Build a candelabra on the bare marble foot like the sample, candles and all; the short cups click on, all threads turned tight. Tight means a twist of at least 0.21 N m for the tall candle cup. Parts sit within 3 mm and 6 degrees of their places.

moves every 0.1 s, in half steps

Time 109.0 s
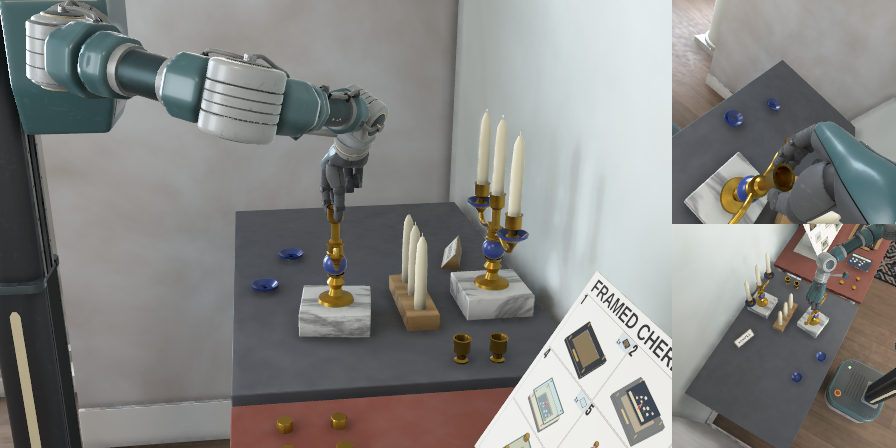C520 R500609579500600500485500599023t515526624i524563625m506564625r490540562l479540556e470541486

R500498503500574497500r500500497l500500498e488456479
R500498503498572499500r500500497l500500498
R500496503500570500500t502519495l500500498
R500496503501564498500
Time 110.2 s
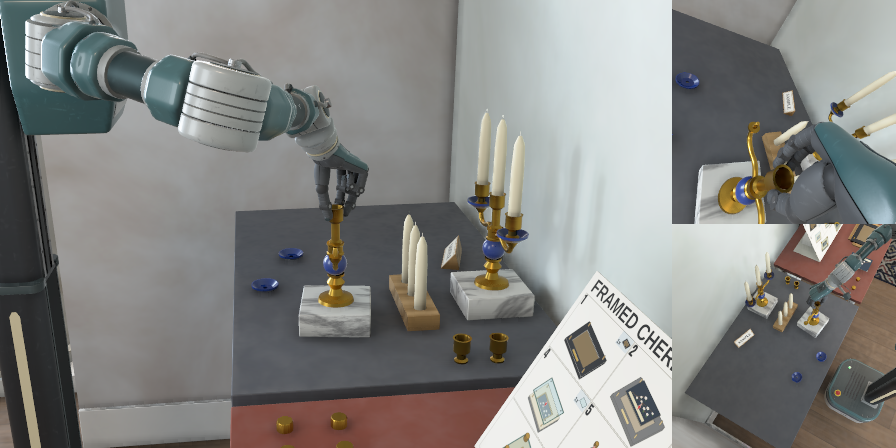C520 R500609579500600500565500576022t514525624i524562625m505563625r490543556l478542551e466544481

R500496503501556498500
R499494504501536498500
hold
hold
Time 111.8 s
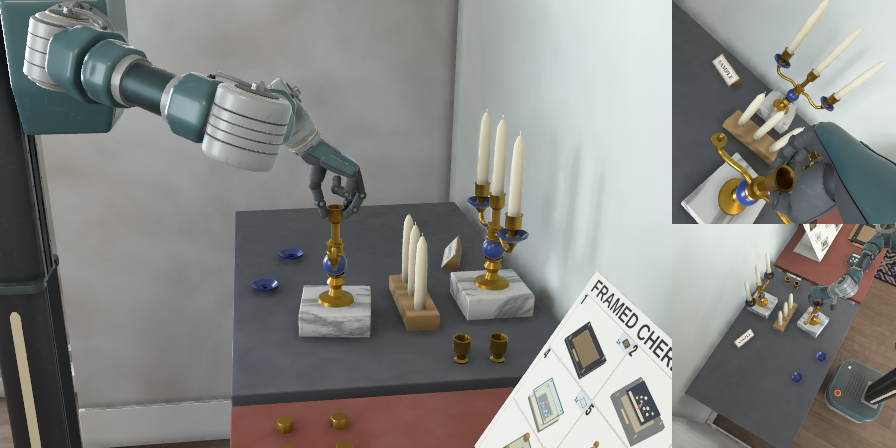C520 R500609579500600500598500522022t512525624i524562625m505563626r490543556l478542551e471552490

hold
R499494502498504499500
R499496502498520499500
R499496502500534500500
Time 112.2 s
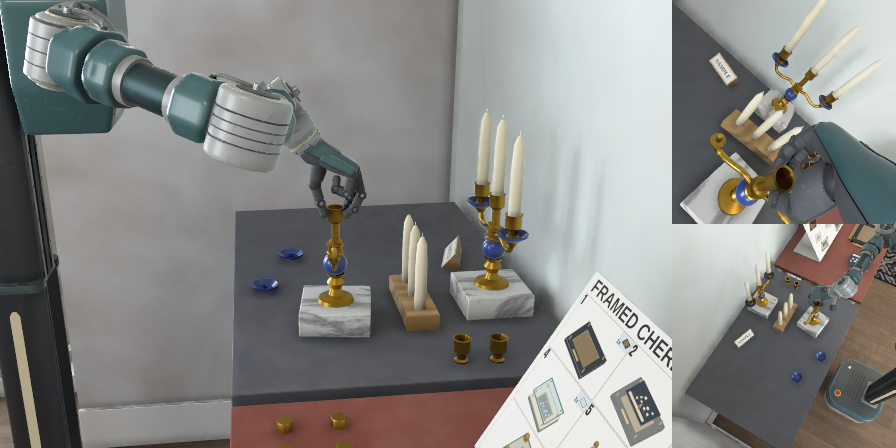C520 R500609579500600500599500517022t513525624i523562625m505563626r490543556l478542551e472552492

R499496502500528500500
hold
R496496502498504499500
hold
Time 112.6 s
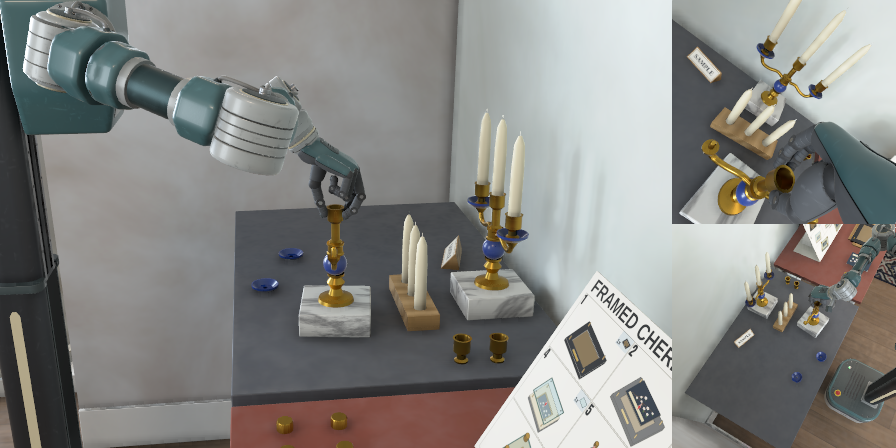C520 R500609579500600500600500505022t512525624i523562625m505563626r490543556l478542551e473554494

Rt510529490m500487494
R497496500500504500500
R497496500500516500500e506498512
R497496500500528500500
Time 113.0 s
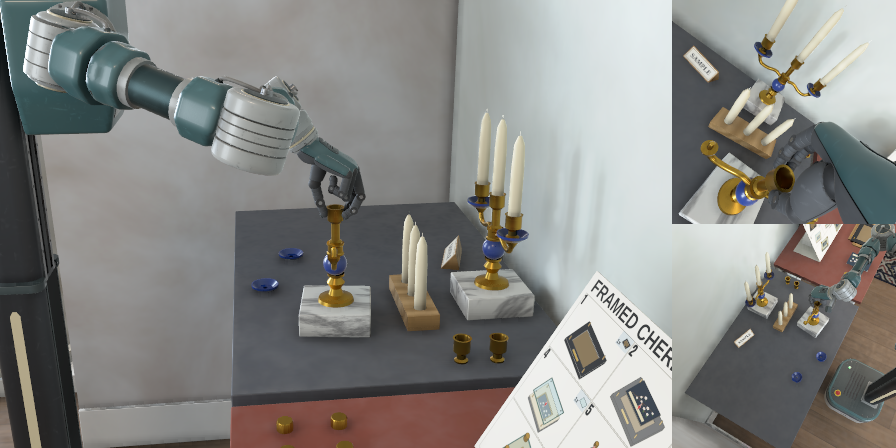C520 R500609579500600500600500503022t513525624i523562625m505563626r490543556l478542551e473554495

R497496500500524500500
hold
hold
R497496500498516499500
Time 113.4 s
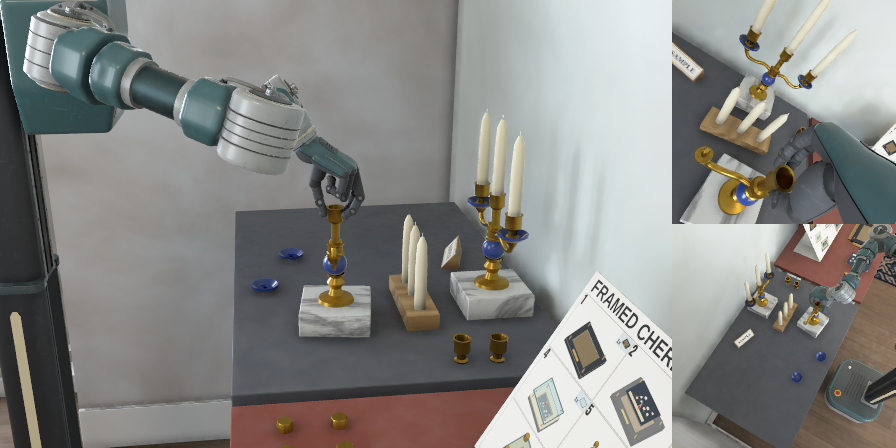C520 R500609579500600500600500491022t513525624i523562625m505563626r490543556l478542551e474555498

R497496500498530499500
R496496502498526499500t511529490
hold
hold
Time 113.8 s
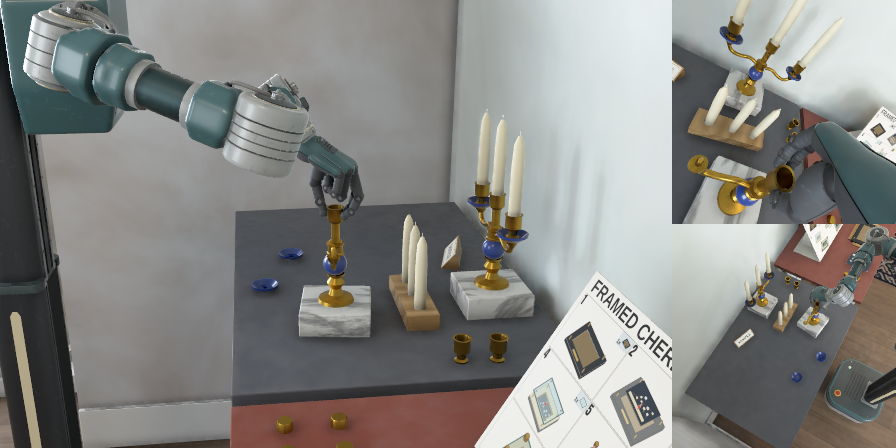C520 R500609579500600500597500477022t512526624i523562625m505564626r490543556l478542551e475557502

R497496500500502500500t509522493i498489496m500489495
Rt503507499i499496499m500496499
Rt500499500i500501500m500501500
R497494500t500499500i500501500m500501500
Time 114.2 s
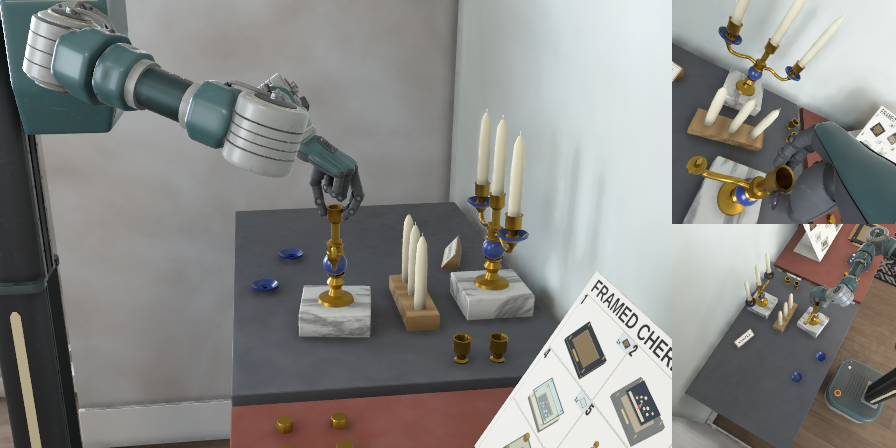C520 R500609579500600500597500477026t512524624i524564625m506565626r490543556l478542551e475557501

R496480502t500499500i500502500m500502500
R495464504500500500500t500498500i500502500m500502500e507476500
R491448509t501495500i499505500m500506500r500499501l500499501
R481440516501498498500t502491500i499511500m500511499r500497503
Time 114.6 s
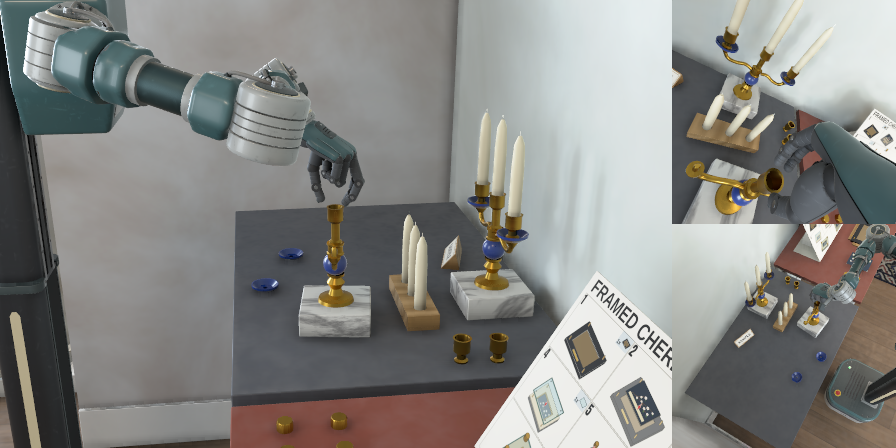C520 R499602579500600500597500476031t512522624i524567625m506568626r490542556l478542551e477553502

R461450534503494500500t502488500i500515500m500515499r500498506l501498505e515478528
R443468550504492501500t502486500i500517500m500516499l501499504e522466545
R431486564506490499500t501488500i500514500m500514500r500500503l501499506e529450559
R425500569507488497500r500500502e529442569
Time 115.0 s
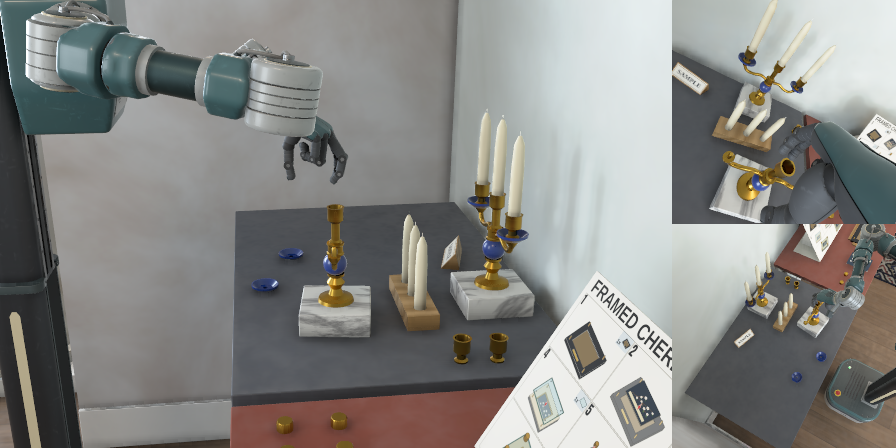C520 R489595588501600503598500482065t515507624i523586626m506587625r490540562l479540556e481546510

R425522565506488499500r500500502l500499504e526452572
R431542557507488500500r500500502l500500502e515490566
R442562548507486500500r500500502l500500501e505530552
R449578542509484501500r500500502e499552536
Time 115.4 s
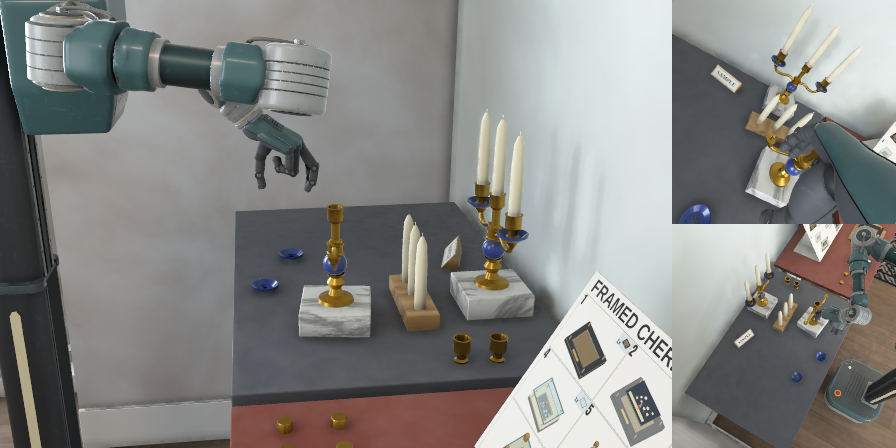C520 R474605601501600508600500492072t515503624i523590626m506591625r490540565l478539559e485543525

R456588535509484501500e492562529
R460592533508486499500e487574522
R465596529508488499500
R469598527507488500500
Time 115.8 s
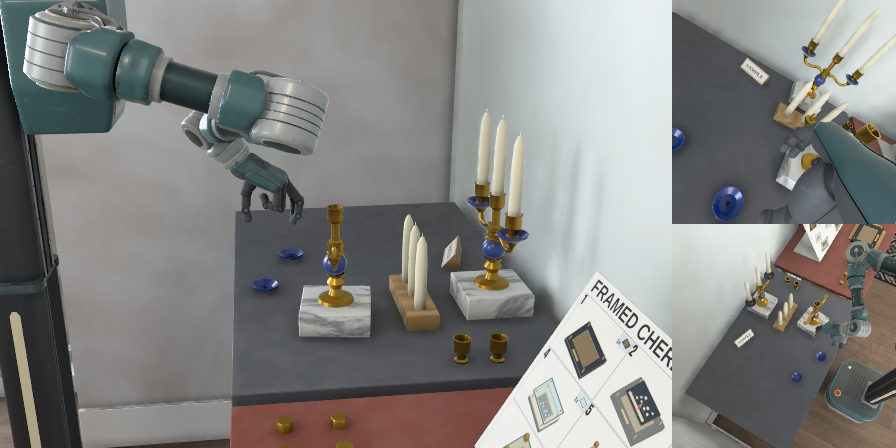C520 R467625608500599514600500502072t515503624i523590626m506591625r490540566l478539559e482557530

R476596524507488500500
R480590522504490501500e471574499
R486572517503494500500e466576489
R490554510e467564484
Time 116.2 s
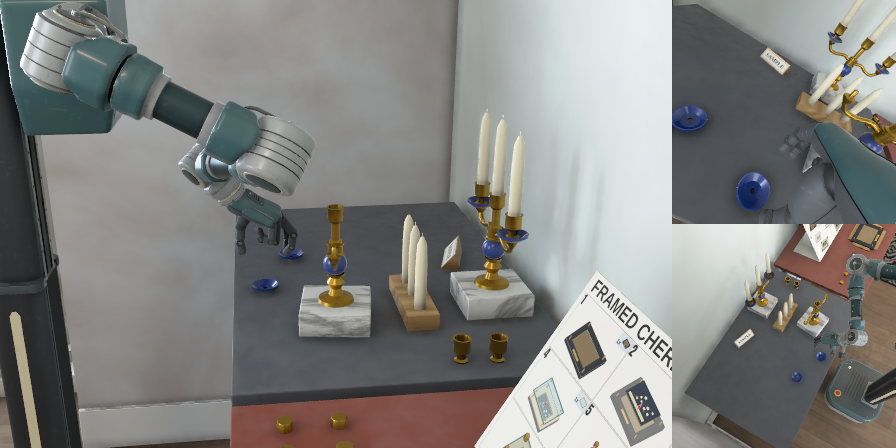C520 R464642612499599517600500508072t515503624i523590626m506591625r490540566l478539559e477572531

R495528507e481534489
hold
R499500502
hold
R497504500
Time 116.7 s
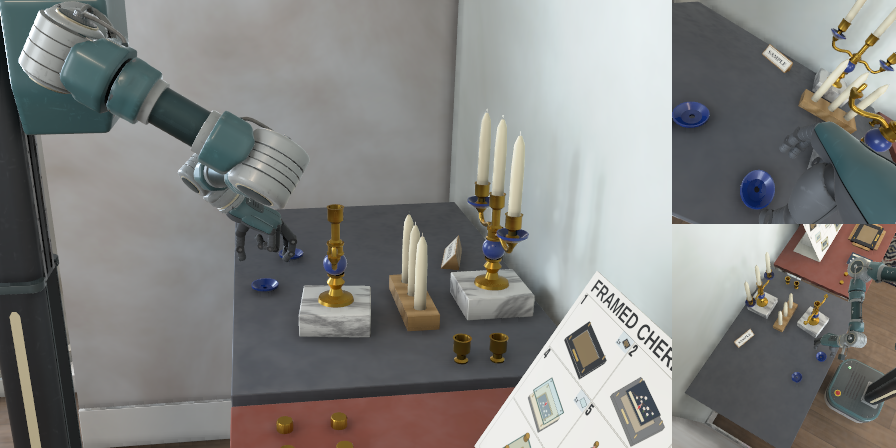C520 R463644612499599517600500507072t515503624i523590626m506591625r490540566l478539559e474577530

R498526503
R495550507e480532498
R495560507e469546493
R495556507
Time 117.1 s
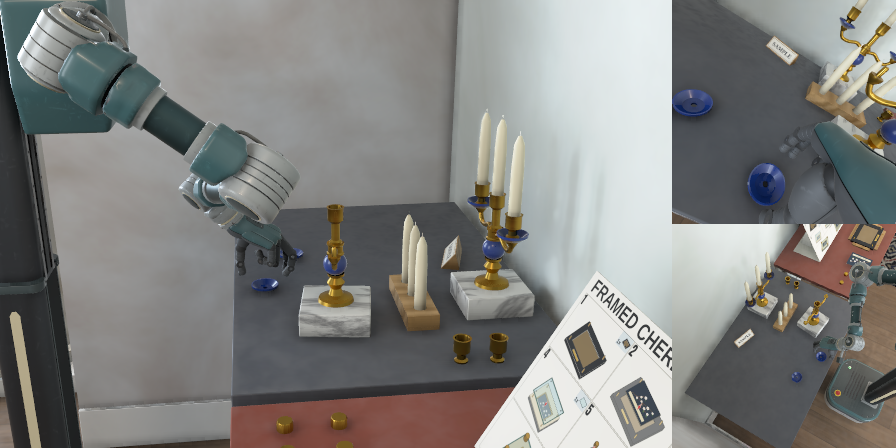C520 R463654613499599517600500507072t515503624i523590626m506591625r490540566l478539559e470582530

R497548505
R497538508
R498522506
hold
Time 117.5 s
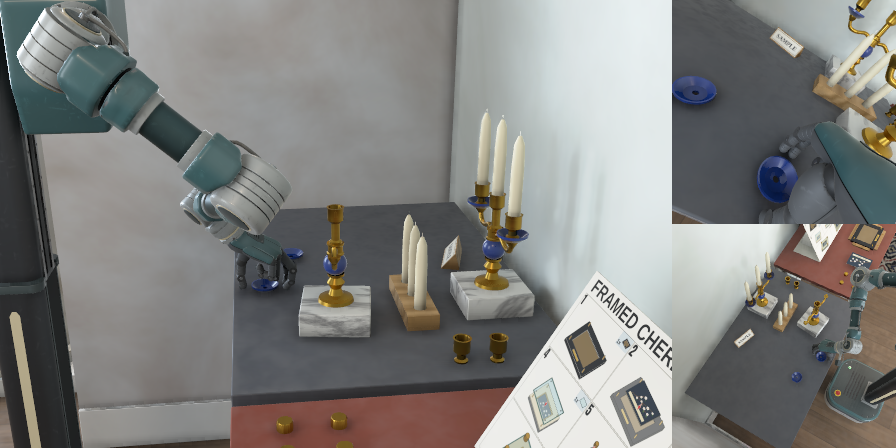C520 R463660614499599517600500507072t515503624i523590626m506591625r490540566l478539559e467587530

hold
hold
Rt500505500i500496500m501495500
hold
Rt500505500m500495500
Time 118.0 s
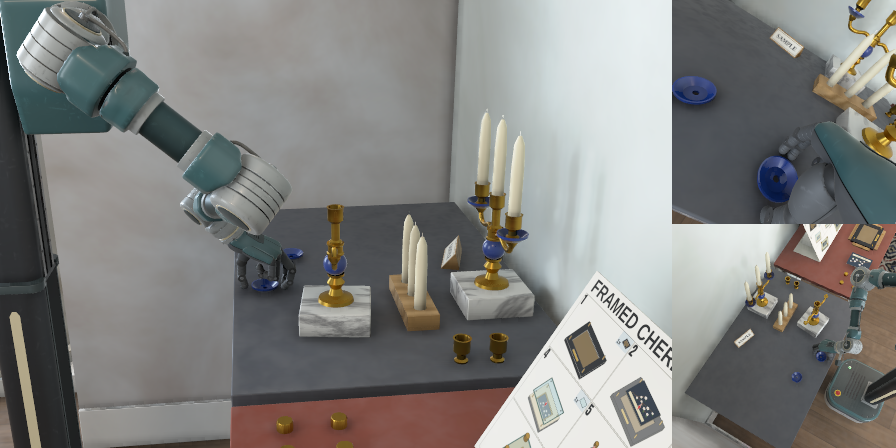C520 R463660614499599517600500507064t515507624i523587626m507587626r490540566l478539559e467587530

R500500503t500505500i500496500m500495500
Ri500496500m500495500
Rt500504500i500496500m500495500
Rt500504500i500496500m500495500
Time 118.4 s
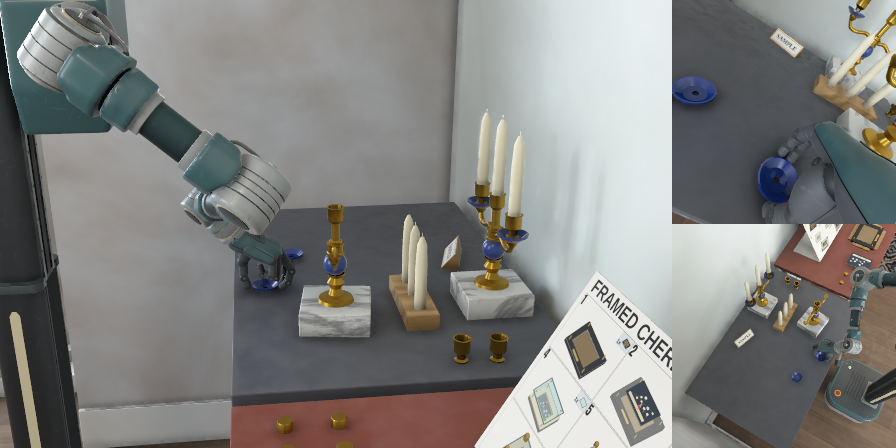C520 R463660614499599517600500507055t515512624i523582626m506581626r490540566l478539559e467587530

Rt500504500i500496500m500495500
Rt500499500i500495500m500498500
Rt500499500i500495500m500500499
Rt500502500i500499500m500498500
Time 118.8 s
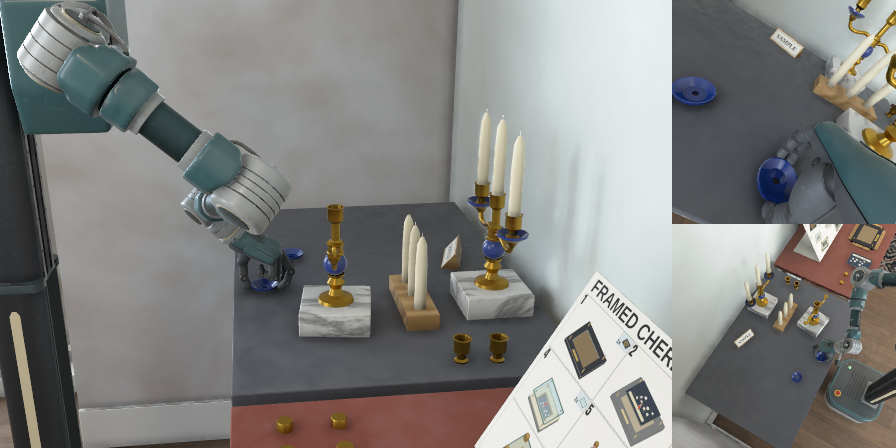C520 R463660614499599517600500507053t515511624i523578626m506579626r490540566l478539559e467587530

Rt501508499i500499499m500496499r500500499l501500499
Rt501513499i500497499m500494499r500500497l501500497
Rt501513499
Rt500513499i500494500m500493499r500500497
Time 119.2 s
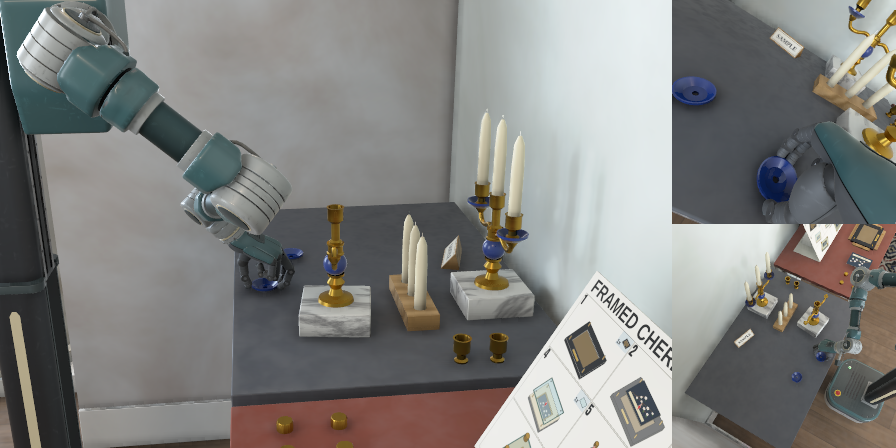C520 R463660614499599517600500507050t515513624i524579625m506578625r490540563l479539557e467587530

Rr500500497l501500498
R497496500t500512499l501500498
R497482500r500500497l500500498
R499464502i499494499r500501497l500500498
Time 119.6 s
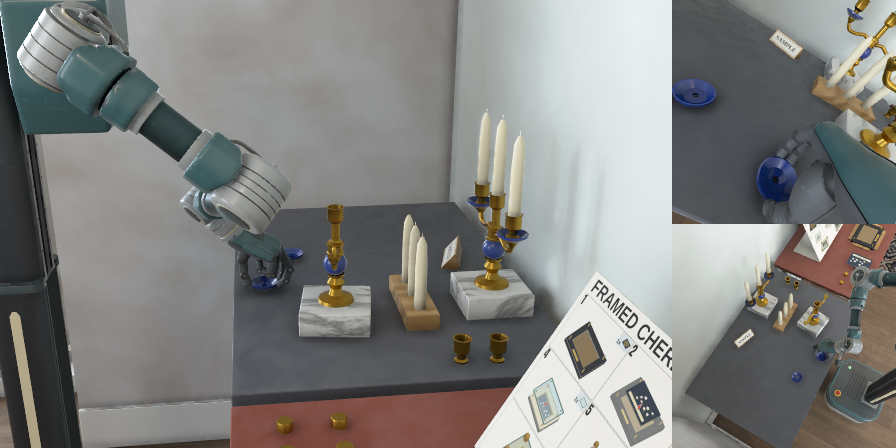C520 R463658614499598517600500507050t515513624i524578626m506578626r490540560l479539555e467587530

R506438499e522470493
R511418495r500501498l500501498e530458489
R517404493e533450484
R521400490e530450482
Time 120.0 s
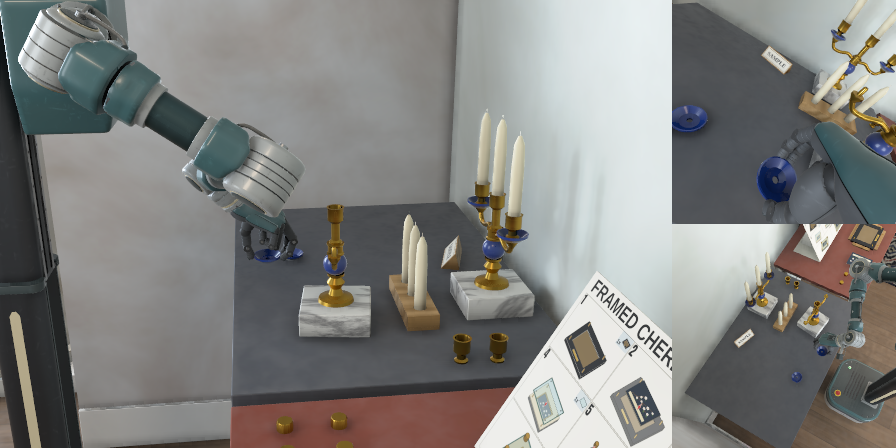C520 R466641613499598517600500507050t515513624i524578625m506577626r490541557l479540552e472579528

R527398490497500500500r500501499l500501499e528446481
R529400486e527442480
R535402485498500499500e524440476
R540406481497500498500r499501499l500501499e521442471
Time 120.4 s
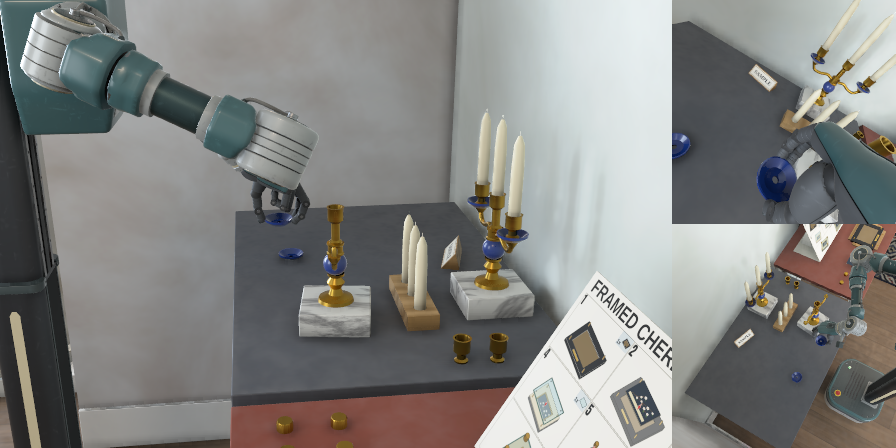C520 R473620609499599516600499507050t515513624i524578625m506577626r490542557l478541552e478568523

R548414477e516440463
R556424473e510440454
R567438467498500499500e503446443
R575450462e496450439
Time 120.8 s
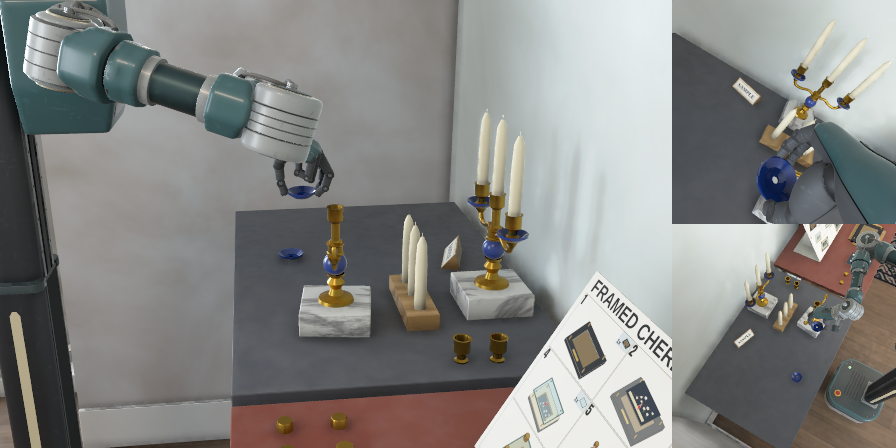C520 R486606603500599515600499508050t515513624i524578625m506577626r490542556l478542551e480556514

R576456461
R571460464498500499500
R553478476
R531500487
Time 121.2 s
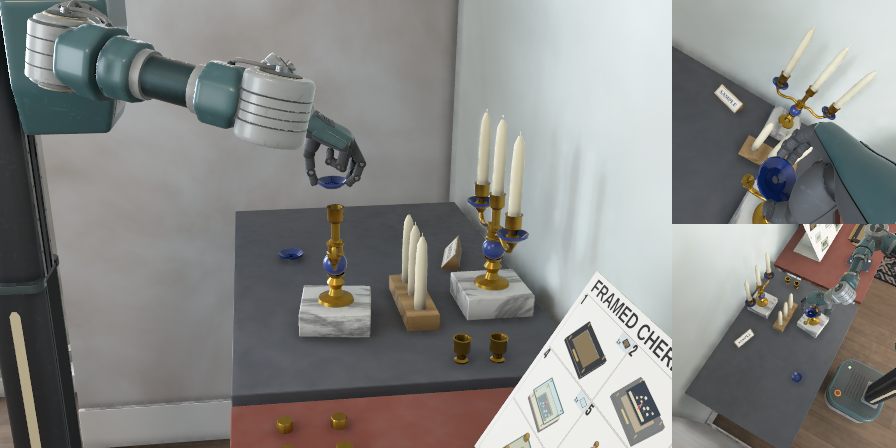C520 R499599596500599514600499508050t515513624i524578625m506577626r490542556l478542551e479548504

R514518498
R504526501
R499518502
hold
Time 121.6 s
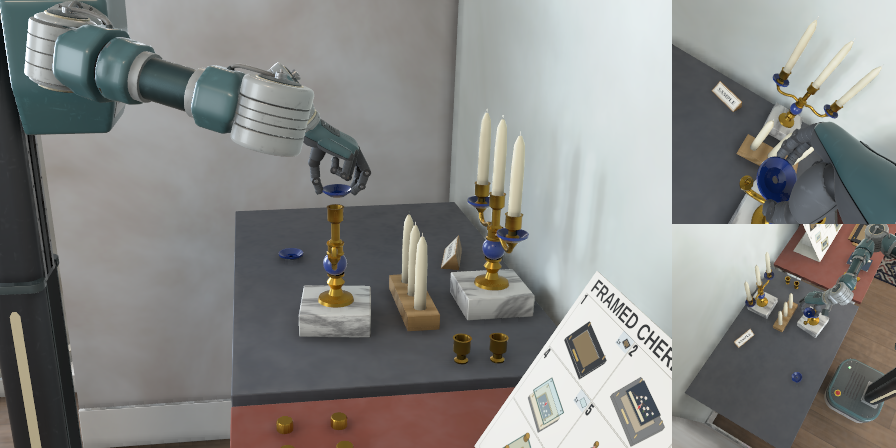C520 R500603596500599514600498508050t515513624i524578625m506577626r490542556l478542551e478550503

hold
R496514519
R496528534497500500500
R494536537e511514540
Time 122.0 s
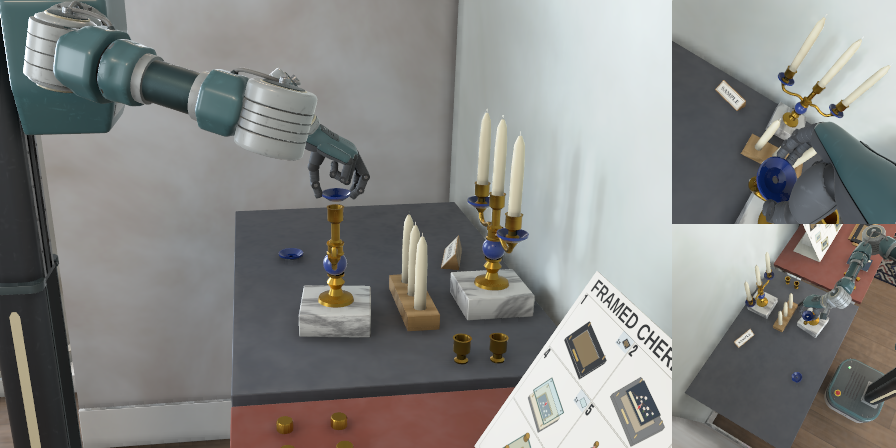C520 R500607600500599513600499508050t515513624i524578625m506577626r490542556l478542551e479553507

R495532528497500500500
R495524514
R497518505
R497516500
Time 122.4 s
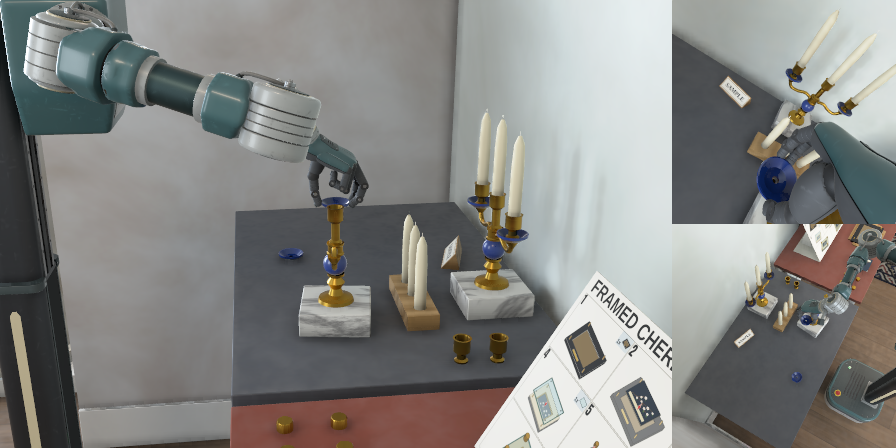C520 R500612602500599512600499508050t515513624i524578625m506577626r490542556l478542551e480555511

R499516502t502513499m500493498r500501500
R498518503
R496520502
R496518502
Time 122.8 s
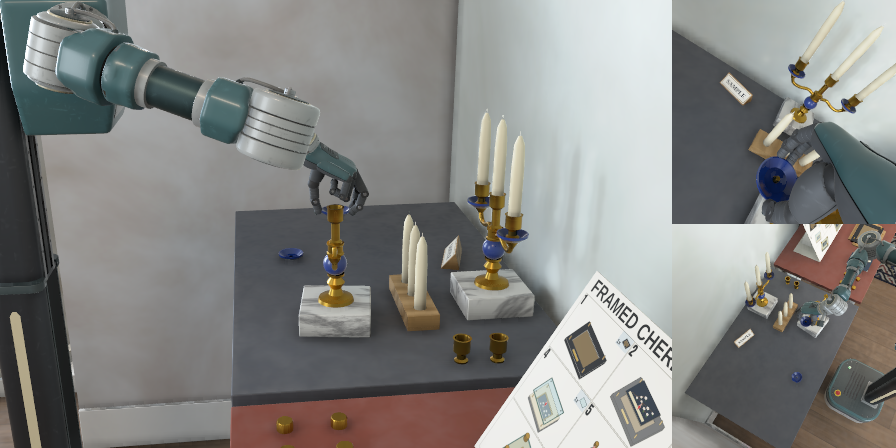C520 R500616602500599512600499508049t516513625i524578625m506577625r490543556l478542551e479557511

R497512500
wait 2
R498500503
hold
Rt500510499i499496500m500495499
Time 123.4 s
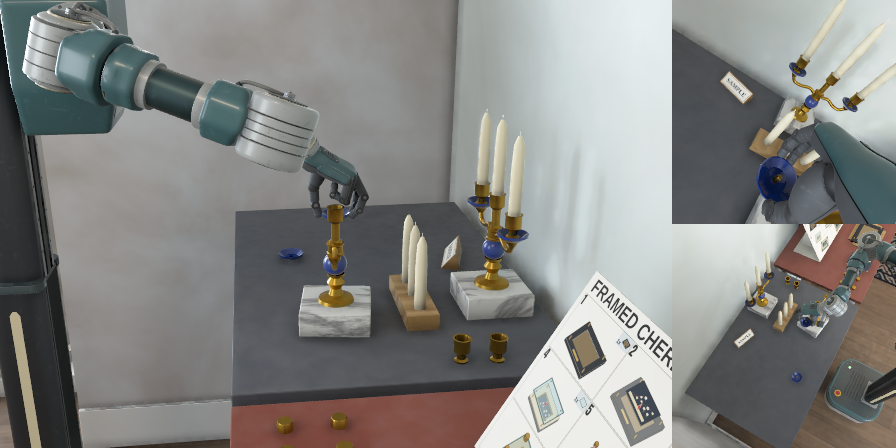C520 R500617602500599512600499508049t516513625i524578625m506577625r490543556l478542551e479558511

Rt500503500i500499500m500498500
Rt500499500i500501500m500501500
Rt500499500i500501500m500501500
R497498500t500498500i500502500m500502500
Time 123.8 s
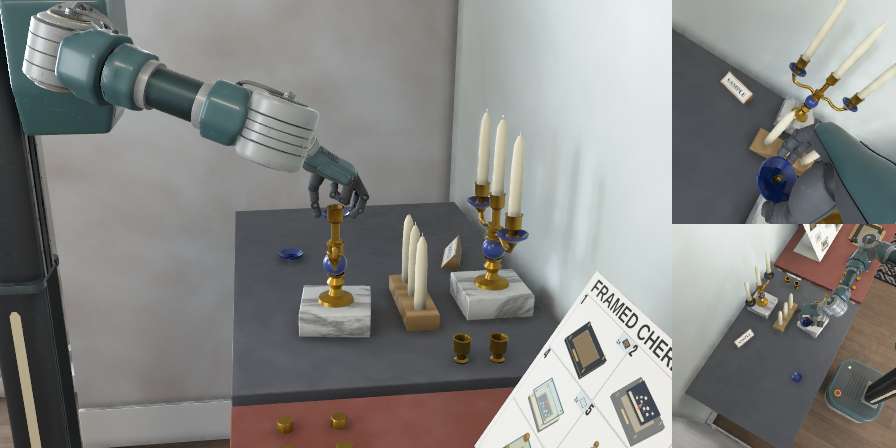C520 R500617602500599513600499508053t516511625i524580625m506579625r490543556l478542551e479558511

R497482500t500498500i500502500m500502500
R498464499t500495500i500505500m500507500r500499501l500499501
R495452504t500492500i500509500m500511500r500500503l500500503e507472497
R489456512500498500500i500508500m500509500r500499504l500499504e509474509
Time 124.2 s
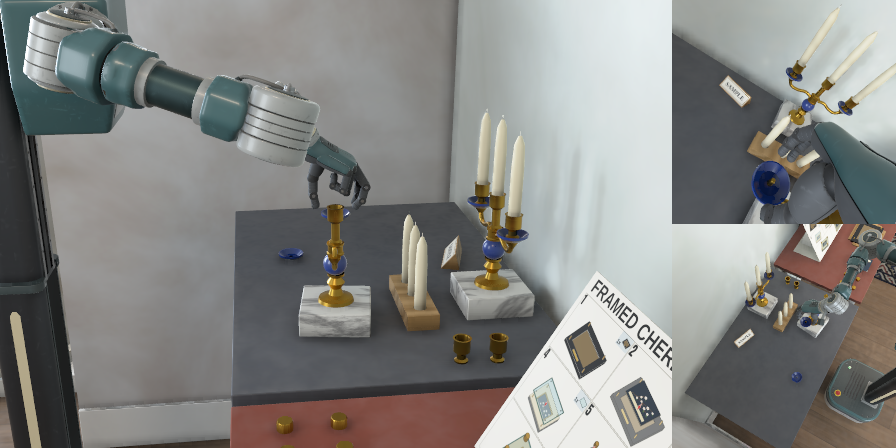C520 R499611602500599513600499508063t516507625i524585626m506586626r490542557l478541552e479555511

R481476538500492500500t500496500r500497504l501498506e510490527
R472504561500488500500r500498506e511508547
R465530581502482501500l501500502e509522565
R460546589502478501500l500500502e503532568
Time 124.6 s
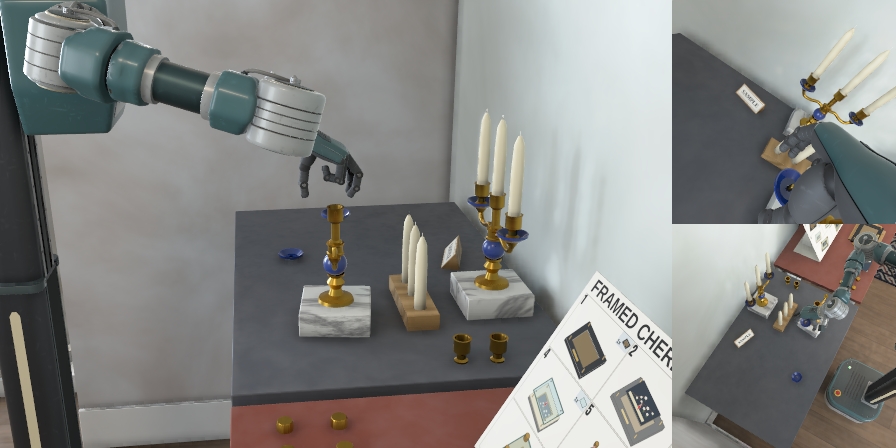C520 R495611613498599513599499516072t515503625i524590625m506590625r490540564l478540558e482555520

R457552592502474501500r500500502e500534570
R457552592503470500500e496532568
R459552593504470501500e493530566
R457552592504470501500r500500501l501499501e489530568
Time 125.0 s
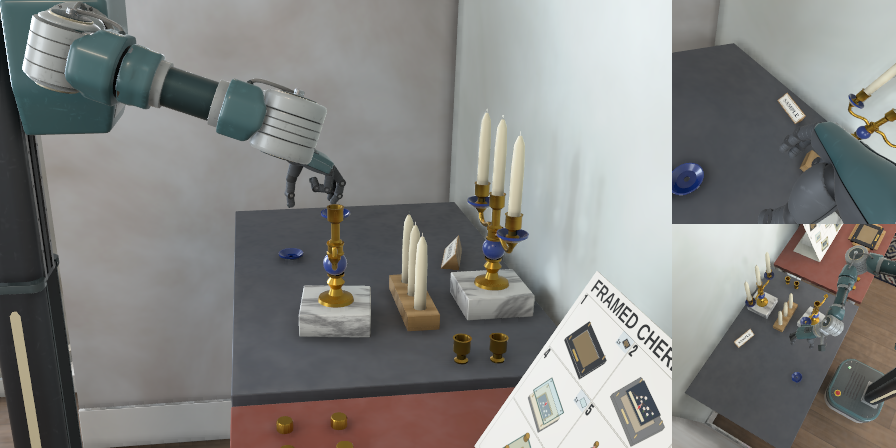C520 R486622632495599514594500535072t515503625i524590625m506590625r490540565l478540559e481562535

R459554591503472502500e485530570
R461558587502474501500l501500500e481532569
R466564576502478501500e474540562
R469568561502482501500e462562544
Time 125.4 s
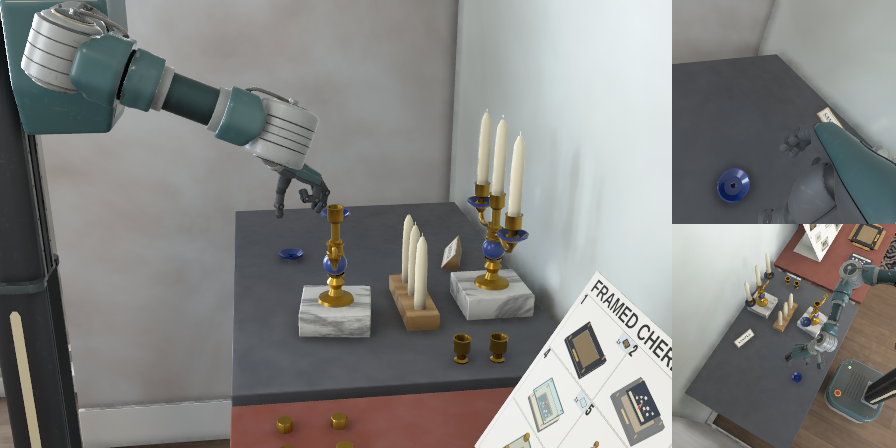C520 R478634649491599514585501552072t515503625i524590625m506590625r490540566l479539560e477569549

R478562538503490500500e458570522
R487550518503494500500e463562508
R497528505e478536500
R497510500
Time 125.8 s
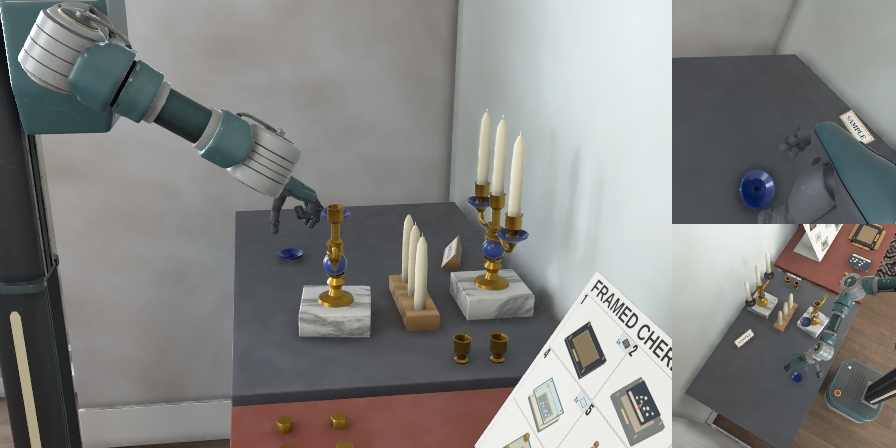C520 R476644655490598514582500557072t515503625i524590625m506590625r490540566l479539559e470580552

hold
hold
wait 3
R501500498
hold
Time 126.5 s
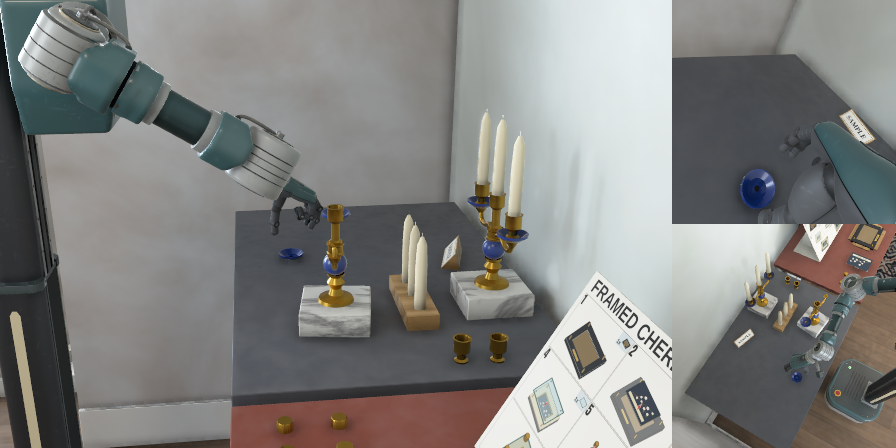C520 R476644655490598515582500557072t515503625i524590625m506590625r490540566l479539559e470581552

hold
hold
R495524504e479528502
R491550506e457556502
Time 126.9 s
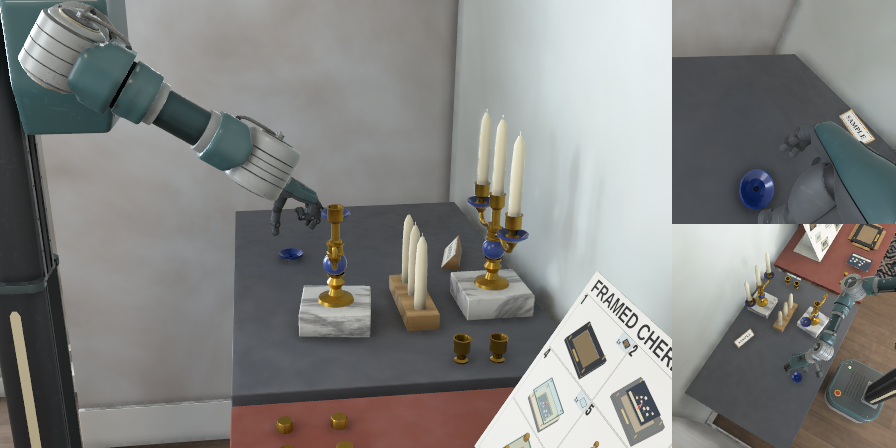C520 R476645655490598515582500557072t515503625i524590625m506590625r490540566l479539559e469582552

R488562506e448564505
R491554506e452552506
R494546505e458540507
R494536505e470526508
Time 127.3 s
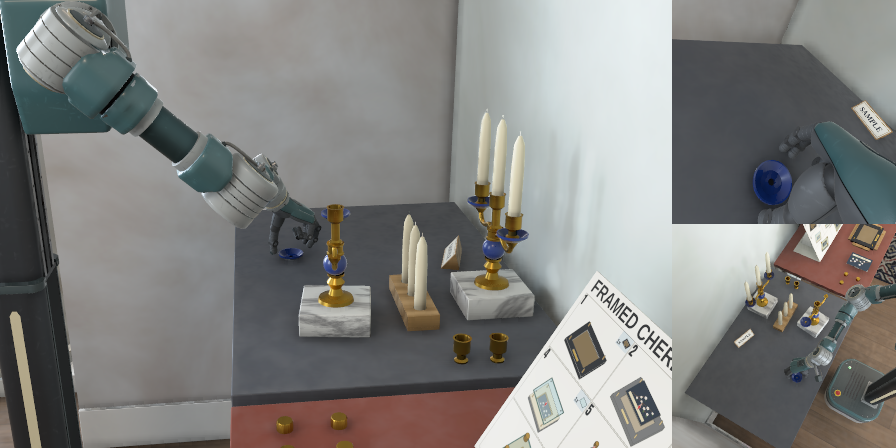C520 R475657656490598514582500557072t515503625i524590625m506590625r490540566l479539559e459593553

R496520502e487512505
Re498504503
hold
hold
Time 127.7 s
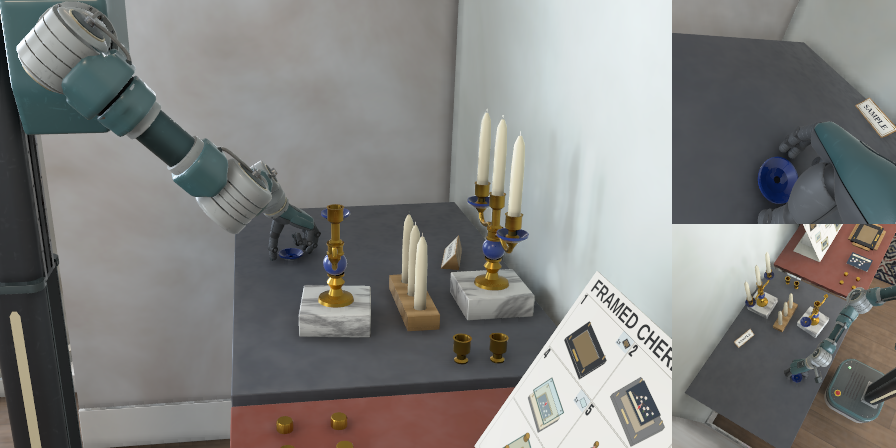C520 R474660657490598515583500556072t515503625i524590625m506590625r490540566l479539559e457595553

R500500500t500502500i500497500m500497500
R500502500t500504500i500495500m500495500
Rm500495500
Rt499504500i500495500m500495500
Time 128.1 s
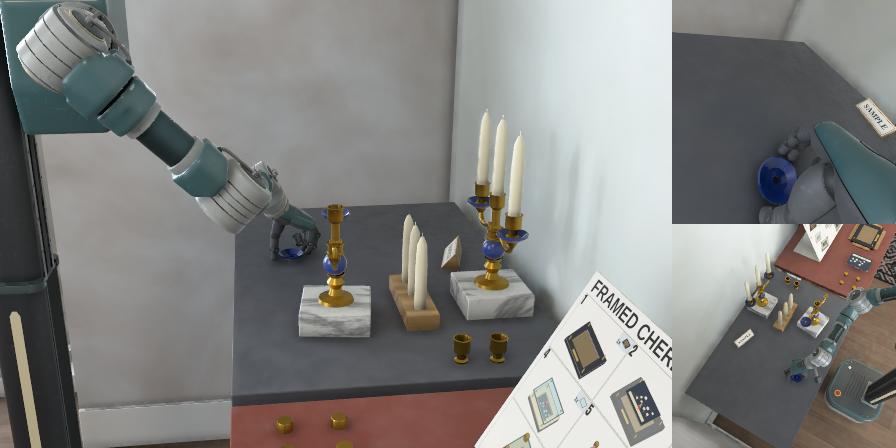C520 R475660657490598515583500556065t516506625i524586625m506586626r490540566l479539559e457595553

Rt499504500i500495500m500495500
Ri500495500m500495500
Rt500504500i500495500m500495500
Rt500504500i500495500m500495500
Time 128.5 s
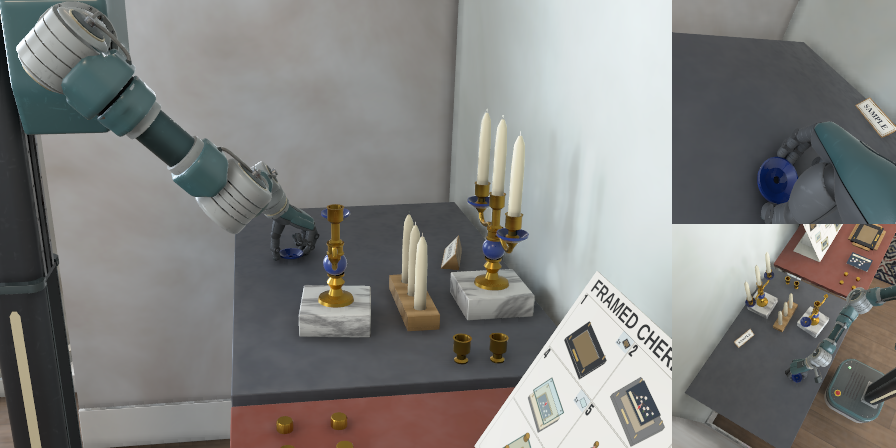C520 R475660657490598515583500556055t515510625i524580625m506580626r490540566l479539559e457595553

Rt500504500i500495500m500495500
Rt500499500i501500500m500495500
Rt500504500i500499500m500499500r500500499
Rt501509500i499497500m500498499r500500498l500500498
Rt501514498i499495499m500496498r500500497
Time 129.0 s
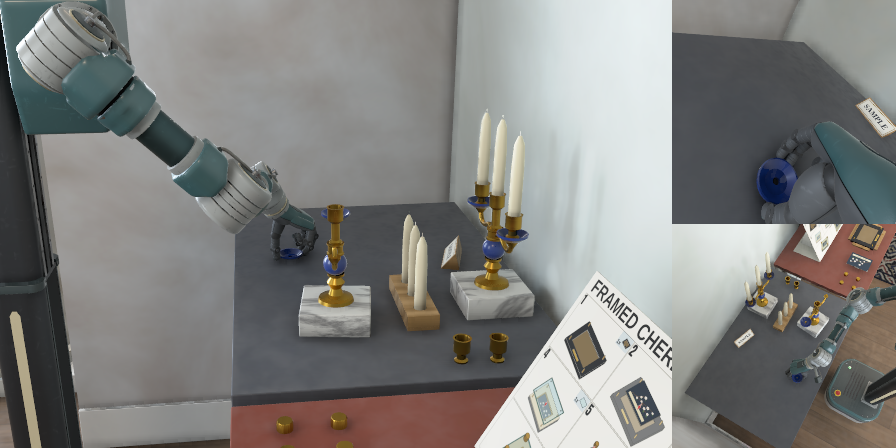C520 R475660657490598515583500556052t515511625i524578626m506578626r490540565l479539559e457595553

Rt501512499r500500497l501500497
Rt500512499i500492499m500493499r500500497
Rm500493499r500500497l501501498
R500496500t500512499r500500497l500500498
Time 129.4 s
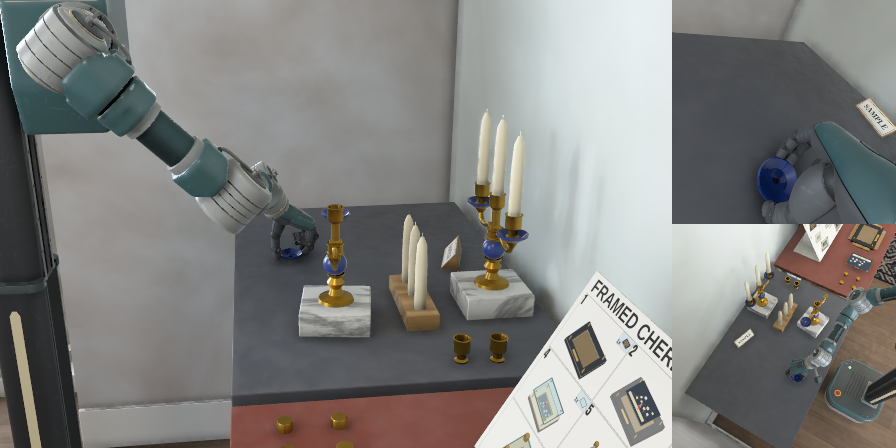C520 R475660657490598515583500556050t515512625i524577625m506577625r490540562l479540556e457595553

R500482500r500500497l500500498
R500464497
R502440487i499494500r500501497l500501498
R506422475498502499500
